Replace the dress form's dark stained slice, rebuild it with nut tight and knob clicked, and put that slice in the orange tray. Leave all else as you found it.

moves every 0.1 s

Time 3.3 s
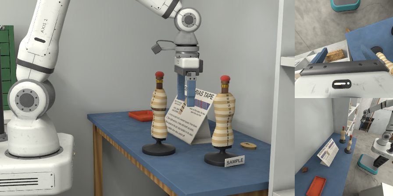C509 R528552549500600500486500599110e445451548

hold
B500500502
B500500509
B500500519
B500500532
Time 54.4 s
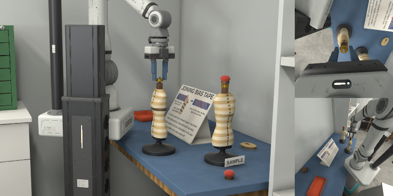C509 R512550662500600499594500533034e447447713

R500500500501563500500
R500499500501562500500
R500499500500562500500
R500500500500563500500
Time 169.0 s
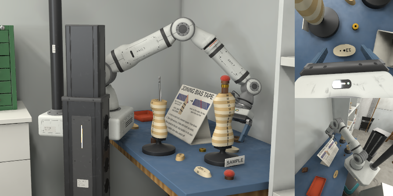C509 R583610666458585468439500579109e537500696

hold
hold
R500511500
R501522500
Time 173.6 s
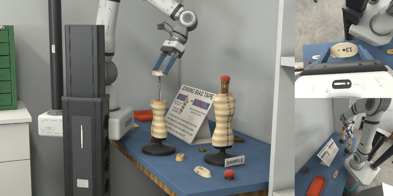C509 R511542661451585481464500593089e464448704

R499508499
R500504500
hold
hold
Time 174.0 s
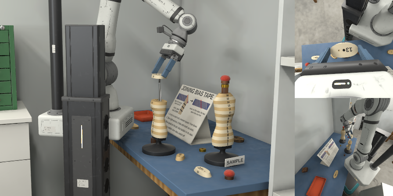C509 R511545661451585481464500593089e465449704

hold
R500505500
R500511500
R500514500
R500514500
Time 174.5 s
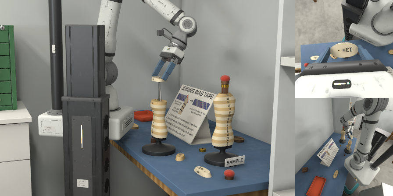C509 R511549661451585481464500593089e467449703

R500511500
R500507500
R500503500
hold
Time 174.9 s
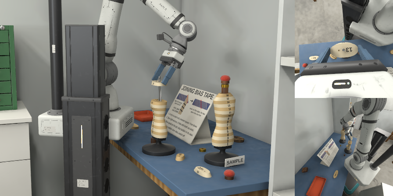C509 R511552661451585481464500593089e469449702

hold
R500509500
R500519500
R501526500
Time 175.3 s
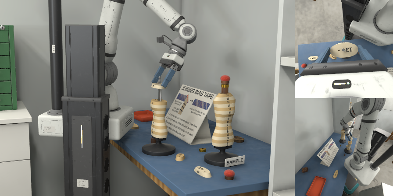C509 R511555661451585481464500593089e471450701

R501526500
R500524500
R500521500500500500500
R500515500
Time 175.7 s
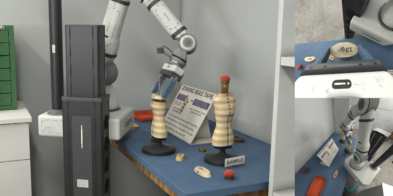C509 R511565661451585481464500593089e478452698

R500509500
hold
R500502500
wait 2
R500501500500500500516
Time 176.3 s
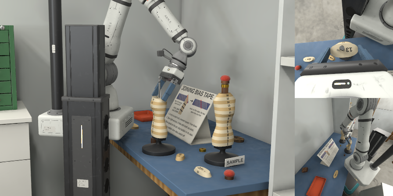C509 R511568661450585481464500593089e479452698

R500500500500500500520
hold
hold
hold
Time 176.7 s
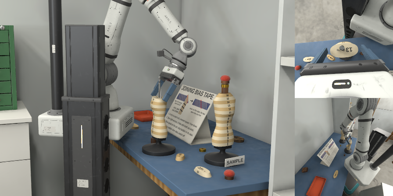C509 R511568661450585481464500593109e479452698

R500498502
R504489508
R507480516
R511480531
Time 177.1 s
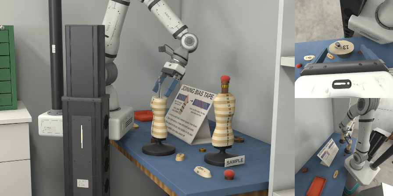C509 R513563666450585481464500593109e477451700

R513488545
R510498553
R504507554
R498513553
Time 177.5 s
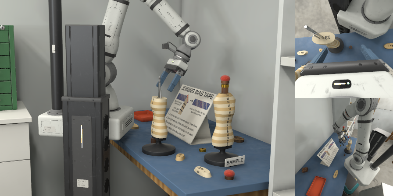C509 R516563687450585480464501593109e476451706

R493517553
R488520552
R485522550
R483523548
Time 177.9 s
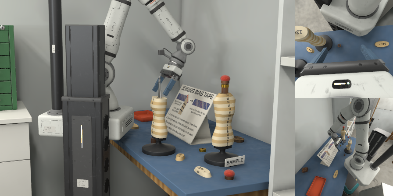C509 R512571708450585480464501593109e479451712

R481524547
R478525546
R477526545
R476526544
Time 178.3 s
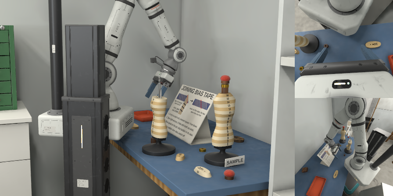C509 R504581727450584480464501593109e483453720

R476527543
R475527542
R474528542
R474528542
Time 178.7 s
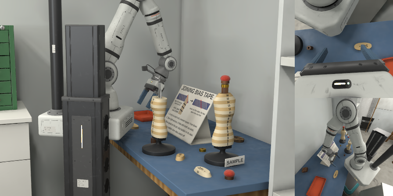C509 R494592745450584480464501593109e488457733

R474529541
R475531540
R476532537
R481530529
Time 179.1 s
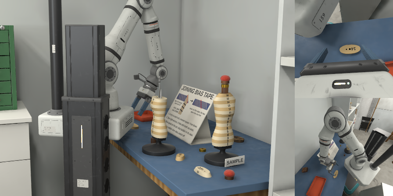C509 R484605760451585480464501593109e492465749

R487526519
R494516510
hold
hold
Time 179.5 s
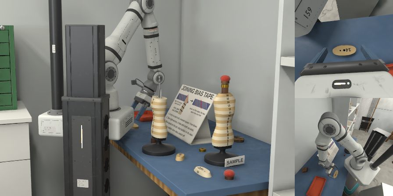C509 R482610764450585480464501593109e493470757

hold
hold
R500511500
R500522499
